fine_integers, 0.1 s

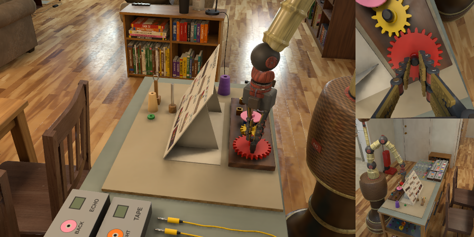R 462 21 97, 0 0 -100, -70 71 0, 16. Base. Camera 886 885 751, -16 -83 -53, -98 19 0
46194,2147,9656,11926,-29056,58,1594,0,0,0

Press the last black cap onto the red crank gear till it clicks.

46068,2092,8524,11942,-29066,52,772,7,-9,0
